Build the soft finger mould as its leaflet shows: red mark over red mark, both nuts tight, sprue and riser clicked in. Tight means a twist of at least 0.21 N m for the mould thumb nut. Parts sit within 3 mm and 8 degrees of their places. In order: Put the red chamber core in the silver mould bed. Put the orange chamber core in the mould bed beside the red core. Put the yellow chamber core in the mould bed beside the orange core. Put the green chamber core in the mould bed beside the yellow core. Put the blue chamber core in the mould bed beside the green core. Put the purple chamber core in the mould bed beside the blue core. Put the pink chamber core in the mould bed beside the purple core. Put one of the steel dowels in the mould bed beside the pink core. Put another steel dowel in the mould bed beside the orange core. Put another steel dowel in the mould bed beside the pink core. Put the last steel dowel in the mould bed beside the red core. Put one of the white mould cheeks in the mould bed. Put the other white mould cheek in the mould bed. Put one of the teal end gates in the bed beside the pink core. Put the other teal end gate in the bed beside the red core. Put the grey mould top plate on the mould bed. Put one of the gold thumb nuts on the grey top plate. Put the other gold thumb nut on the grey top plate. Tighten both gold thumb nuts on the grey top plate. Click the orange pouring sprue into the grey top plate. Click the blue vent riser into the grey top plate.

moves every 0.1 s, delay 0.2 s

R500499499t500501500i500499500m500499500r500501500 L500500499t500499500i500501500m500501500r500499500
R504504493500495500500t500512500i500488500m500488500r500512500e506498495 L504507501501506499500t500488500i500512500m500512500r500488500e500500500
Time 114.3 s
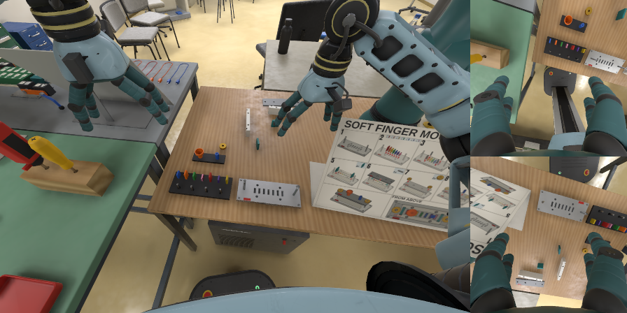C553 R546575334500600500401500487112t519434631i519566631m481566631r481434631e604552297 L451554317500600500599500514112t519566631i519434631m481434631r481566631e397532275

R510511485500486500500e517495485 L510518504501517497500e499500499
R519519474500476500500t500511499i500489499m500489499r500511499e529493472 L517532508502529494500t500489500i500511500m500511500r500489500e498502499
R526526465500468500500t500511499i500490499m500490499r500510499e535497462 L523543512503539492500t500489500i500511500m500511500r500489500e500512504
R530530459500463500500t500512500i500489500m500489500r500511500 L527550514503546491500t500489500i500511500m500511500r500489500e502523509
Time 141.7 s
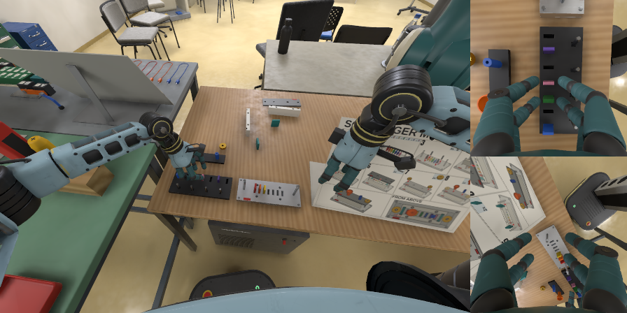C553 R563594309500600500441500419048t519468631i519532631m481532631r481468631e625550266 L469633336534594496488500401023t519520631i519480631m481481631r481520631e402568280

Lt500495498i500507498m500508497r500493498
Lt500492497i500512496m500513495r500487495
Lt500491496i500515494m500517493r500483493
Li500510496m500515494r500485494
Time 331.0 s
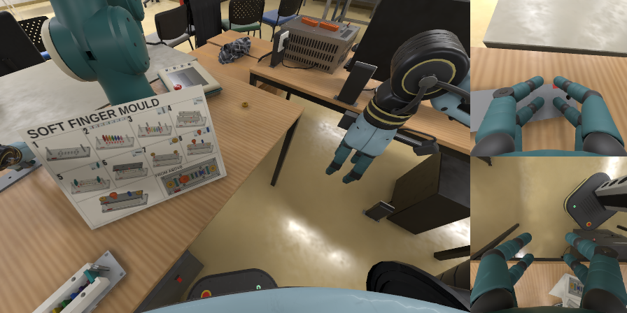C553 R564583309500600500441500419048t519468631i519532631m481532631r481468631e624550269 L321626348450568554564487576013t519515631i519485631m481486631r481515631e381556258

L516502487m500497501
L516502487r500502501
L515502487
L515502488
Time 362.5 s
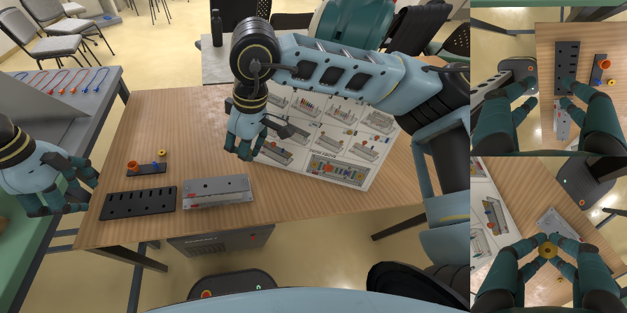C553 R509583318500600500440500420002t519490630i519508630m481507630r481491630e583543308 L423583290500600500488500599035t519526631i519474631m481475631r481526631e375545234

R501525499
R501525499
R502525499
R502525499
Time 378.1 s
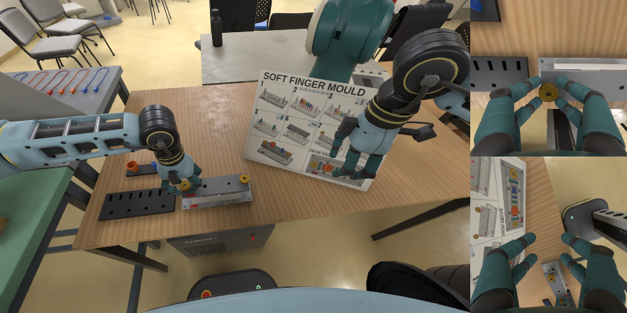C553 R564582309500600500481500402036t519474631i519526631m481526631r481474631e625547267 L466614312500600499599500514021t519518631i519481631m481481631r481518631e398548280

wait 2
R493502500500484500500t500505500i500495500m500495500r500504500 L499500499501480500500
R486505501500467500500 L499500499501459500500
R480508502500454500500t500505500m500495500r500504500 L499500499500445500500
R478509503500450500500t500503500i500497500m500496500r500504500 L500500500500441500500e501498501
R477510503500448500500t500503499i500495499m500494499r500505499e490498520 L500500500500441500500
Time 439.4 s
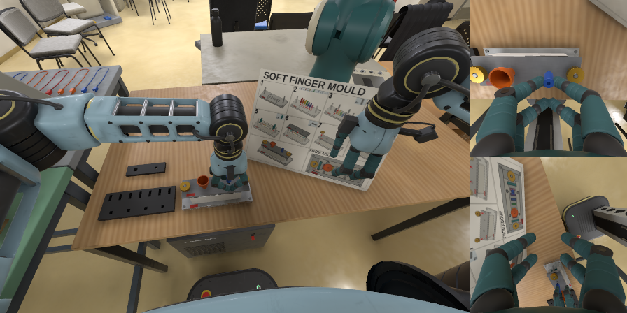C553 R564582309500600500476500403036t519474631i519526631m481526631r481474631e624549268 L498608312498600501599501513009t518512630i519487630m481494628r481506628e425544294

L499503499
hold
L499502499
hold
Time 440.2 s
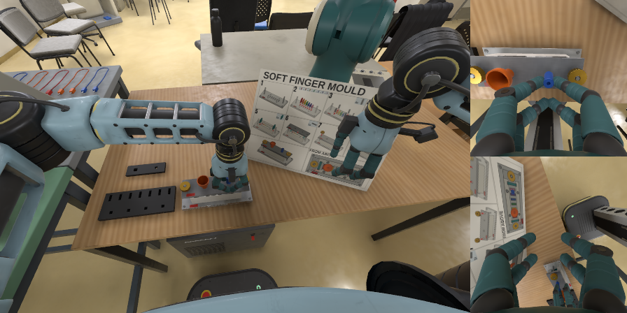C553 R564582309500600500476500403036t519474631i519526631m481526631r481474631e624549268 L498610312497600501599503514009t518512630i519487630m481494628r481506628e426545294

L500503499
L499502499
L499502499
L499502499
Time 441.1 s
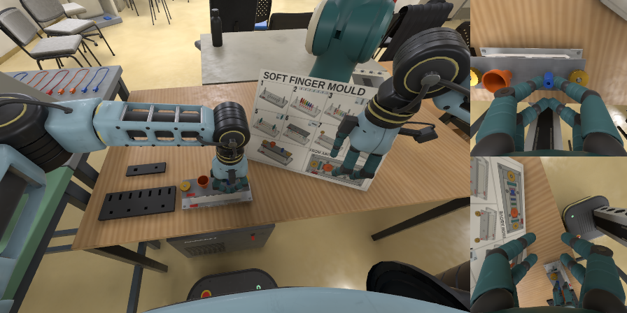C553 R564582309500600500476500403036t519474631i519526631m481526631r481474631e624549269 L498611312497600501599503514009t518512630i519487630m481494628r481506628e426546295

hold
hold
hold
L500498499
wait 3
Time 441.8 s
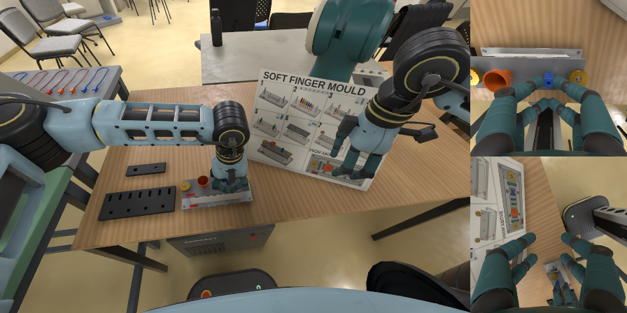C553 R564582309500600500476500403036t519474631i519526631m481526631r481474631e624549268 L498611312497600500599503514009t518512630i519487630m481494628r481506628e426545294

hold
Lt500494498i500510496m500505498r500495498
Lt500501500i500501500m500499500r500499500
L499498499t500502500i500498500m500498500r500502500
Lt500504500i500496500m500496500r500504500
Lt500508500i500493500m500491501r500510501
Li500493500m500489502r500511502
Lt500504500i500496500m500490502r500510502
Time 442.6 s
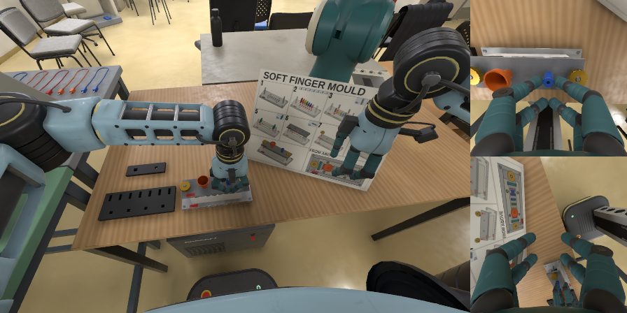C553 R564582309500600500476500403036t519474631i519526631m481526631r481474631e624549268 L498610312497600501599503514016t518516631i519484631m481491628r481509628e426545295

hold
Lm500496501r500504501
hold
hold
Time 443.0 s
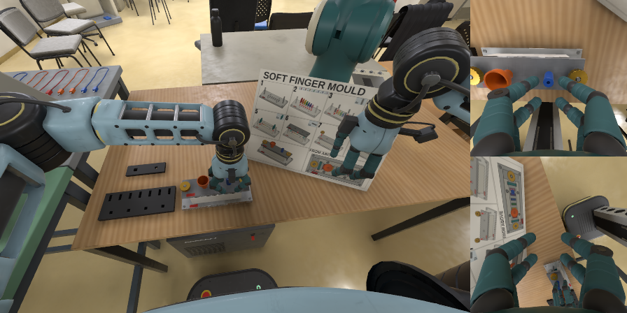C553 R564582309500600500476500403036t519474631i519526631m481526631r481474631e624549268 L498610312497600501599503514027t518521631i519478631m481480631r481520631e426545295

L496489498t500505500i500496500m500494500r500506500
L489480496m500495500
L472476491i500496500
L454478486
L442480483500500499500m500499500
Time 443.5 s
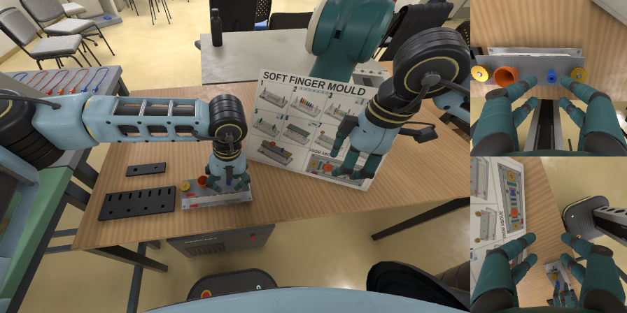C553 R564582309500600500476500403036t519474631i519526631m481526631r481474631e624549268 L496606311497600501599503514034t518525631i519475631m481475631r481525631e424544294

L438481482e443491467
L438481482
L438481482
L438481482499500500500
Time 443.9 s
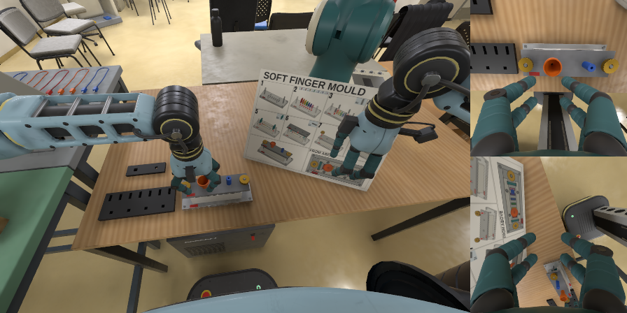C553 R564582309500600500476500403036t519474631i519526631m481526631r481474631e624549268 L477599306499600502599501514036t518526631i519474631m481474631r481526631e406541285

L437481482
L437481482
L437481481
L438481481498500501500
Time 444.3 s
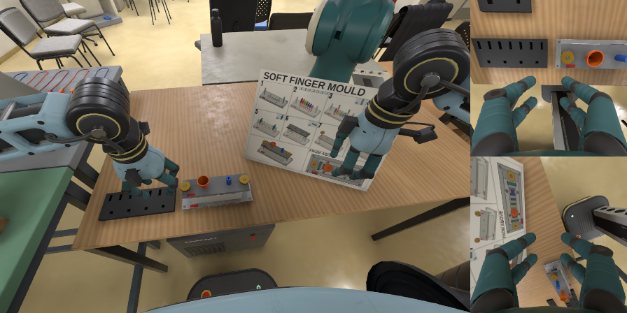C553 R564582309500600500476500403036t519474631i519526631m481526631r481474631e625549268 L455592300500600502599500514036t518526631i519474631m481474631r481526631e388540268

L439481482
L444483483
L452486485499500500500
L469491490
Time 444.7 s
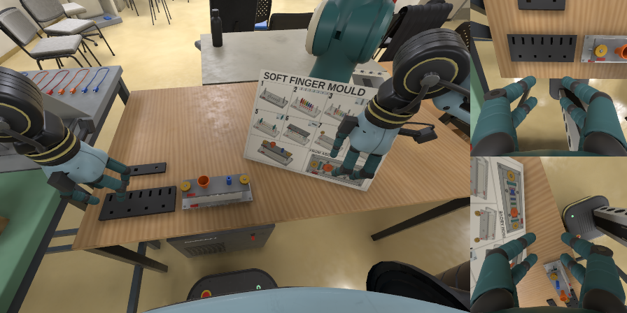C553 R564582309500600500476500403036t519474631i519526631m481526631r481474631e625549268 L433585294500600501599500514036t518526631i519474631m481474631r481526631e377543246

L485495495
hold
hold
hold
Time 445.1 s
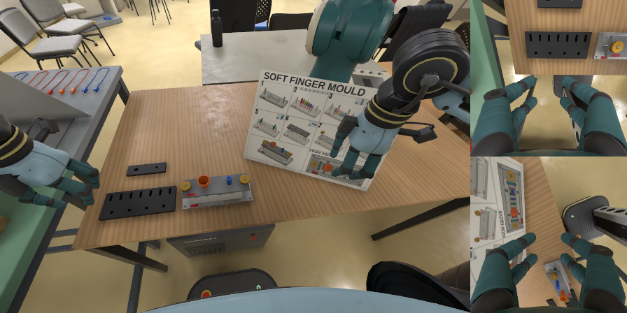C553 R564582310500600500476500403036t519474631i519526631m481526631r481474631e625549269 L423583291501600500599499514036t518526631i519474631m481474631r481526631e375546233

hold
hold
hold
hold
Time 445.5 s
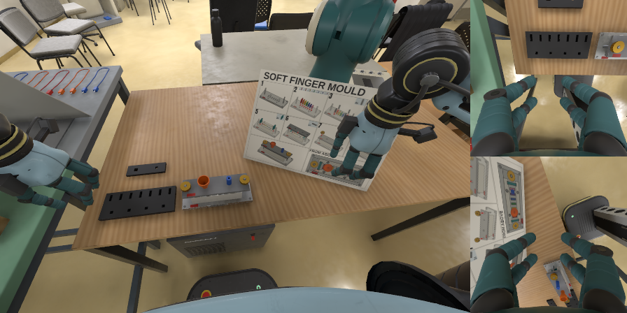C553 R564582309500600500476500403036t519474631i519526631m481526631r481474631e625549269 L422582291500600500599500514036t518526631i519474631m481474631r481526631e375546233

hold
hold
hold
hold
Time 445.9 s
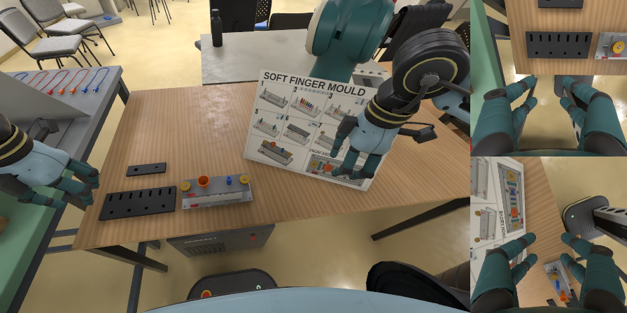C553 R564582309500600500476500403036t519474631i519526631m481526631r481474631e625549269 L422582291500600500599500514036t518526631i519474631m481474631r481526631e375546233

done
